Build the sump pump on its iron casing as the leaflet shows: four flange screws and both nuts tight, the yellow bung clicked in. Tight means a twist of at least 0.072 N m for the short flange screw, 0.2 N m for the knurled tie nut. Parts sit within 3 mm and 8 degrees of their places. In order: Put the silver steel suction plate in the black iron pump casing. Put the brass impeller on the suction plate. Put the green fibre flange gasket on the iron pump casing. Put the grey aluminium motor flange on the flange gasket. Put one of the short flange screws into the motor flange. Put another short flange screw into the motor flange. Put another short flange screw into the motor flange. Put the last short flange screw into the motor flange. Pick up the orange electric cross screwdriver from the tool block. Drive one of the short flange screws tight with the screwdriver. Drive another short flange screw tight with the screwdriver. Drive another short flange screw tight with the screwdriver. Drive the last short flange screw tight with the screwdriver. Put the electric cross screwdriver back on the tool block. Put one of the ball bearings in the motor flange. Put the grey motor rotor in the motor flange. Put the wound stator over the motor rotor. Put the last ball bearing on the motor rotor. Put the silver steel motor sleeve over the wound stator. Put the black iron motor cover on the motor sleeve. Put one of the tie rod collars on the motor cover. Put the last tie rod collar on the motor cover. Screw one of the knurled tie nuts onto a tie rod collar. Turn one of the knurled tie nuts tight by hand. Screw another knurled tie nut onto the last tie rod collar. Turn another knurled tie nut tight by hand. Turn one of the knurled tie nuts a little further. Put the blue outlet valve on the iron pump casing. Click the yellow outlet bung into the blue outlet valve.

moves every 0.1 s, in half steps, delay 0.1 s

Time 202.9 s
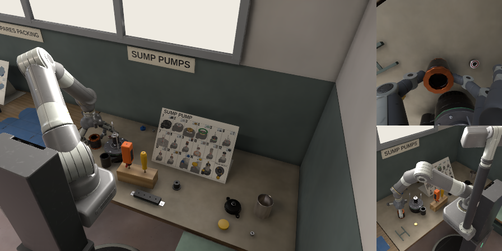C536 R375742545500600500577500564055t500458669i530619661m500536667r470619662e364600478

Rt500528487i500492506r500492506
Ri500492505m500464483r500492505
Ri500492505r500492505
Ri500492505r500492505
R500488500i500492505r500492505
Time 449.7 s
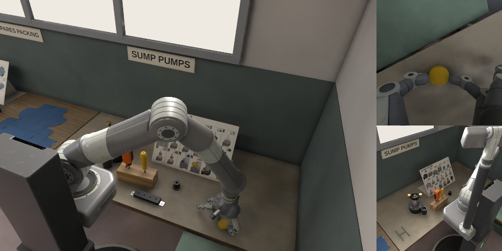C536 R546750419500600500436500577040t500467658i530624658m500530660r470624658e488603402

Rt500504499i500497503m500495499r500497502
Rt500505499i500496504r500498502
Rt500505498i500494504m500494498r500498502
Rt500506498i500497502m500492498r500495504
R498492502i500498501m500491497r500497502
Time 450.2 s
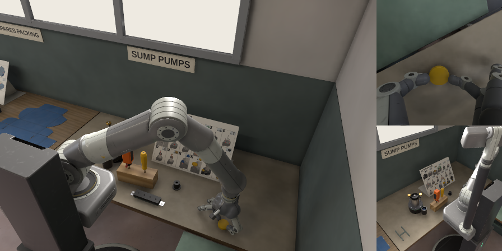C536 R546750419500600500436500577039t500467658i530616664m500530660r470620661e488603402

R497474504t500507497i500497502
R489452516i500496503m500489496r500503498
R472430537
R452422558t500508497i500497502m500488496r500503497
R437426573500500500500t500509497i500497502m500487495
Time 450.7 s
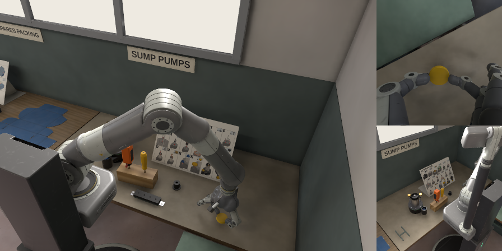C536 R541738424500600500436500577039t500467658i530612666m500530660r470615665e479591405

R427434579
R423438581t500510496i500497502m500485494r500503498
R419442580
R417444579t500511495i500497502m500484493r500503497
R413444577
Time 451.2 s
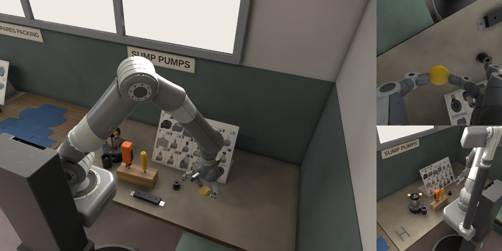C536 R520720446501600500436501577039t500468658i530609669m500530660r470614666e460575416

R410444572t500512495i500497502m500482492r500499500
R409446570i500497502m500481492r500494504
R407446567t500513494i500497502r500492505
R404448565i500497501m500480491r500492505
R400448562t500514494m500479491r500494503
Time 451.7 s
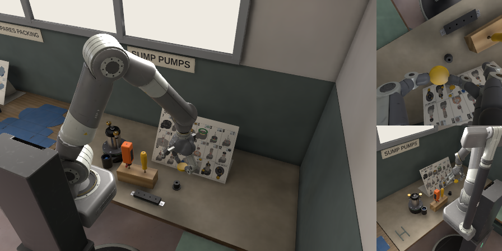C536 R495705466501600500436501577039t500468658i530605672m500530660r470607670e438565421

R399450559i500498501m500478490r500495503
R397452557
R394456552502498502500t500515493i500497502m500477489r500497502
R390460550502492502500
R386466549500486502500t500516492i500497502m500476488r500497501
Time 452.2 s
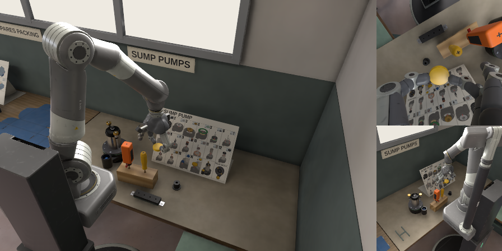C536 R465692481501600500435501576039t500468659i530601673m500530660r470601673e415560420

R385474547500482502500
R381484544499478504500t500517491i500497501m500474487r500497501
R380496541501474504500
R380514538502472502500t500518491i500498501r500497501
R383534536500470502500i500498501m500473487
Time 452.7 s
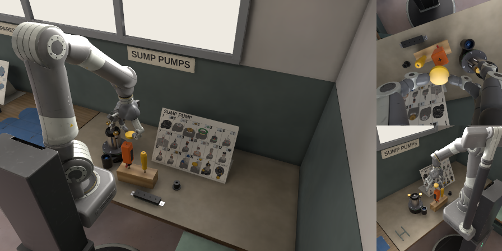C536 R432687492501600500421501561039t500468659i530597675m500530660r470597675e405559418

R394556532500472502500
R409576529501474504500e584514570
R424590524501478504500
R443598519502484502500
R456600514502488502500
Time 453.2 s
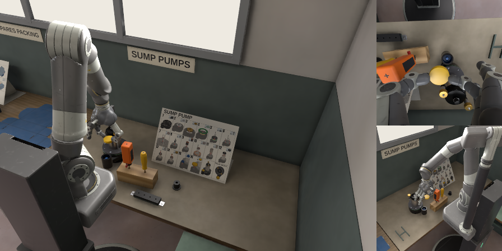C536 R407706499501600499409501541039t500468659i530595676m500530661r470595675e425565440

R474592509
R489576504
R496554501
R500532500
R500514500
